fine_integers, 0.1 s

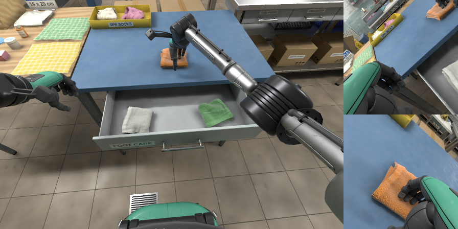R 710 -72 837, -2 0 -100, 100 0 -2, 56, tips 15 11 124, 21 82 125, 4 82 125, -12 83 122, -27 85 109. L 466 268 901, 14 -2 -99, -98 15 -14, 37, tips 15 -21 124, 21 -72 125, 4 -73 125, -12 -73 122, -28 -75 109. Base. Head -5 47. Camera 136 -13 1267, 57 -5 -82, -8 -100 1
70990,-7211,83687,-22162,-22078,188,5626,1498,1093,12433,2063,8188,12502,388,8250,12541,-1224,8295,12203,-2726,8478,10939,46585,26832,90076,-19768,23129,-1682,3665,1518,-2099,12415,2099,-7250,12529,386,-7278,12537,-1226,-7322,12191,-2751,-7464,10900,0,0,0,-804,8204

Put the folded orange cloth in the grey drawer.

70956,-7224,82600,-22171,-22081,180,5598,1476,1081,12424,2059,8192,12499,391,8205,12546,-1221,8312,12204,-2737,8453,10956,46584,26836,90075,-19769,23129,-1682,3687,1507,-2111,12414,2102,-7244,12531,377,-7332,12555,-1224,-7328,12188,-2767,-7414,10939,17,2,3,-797,8203
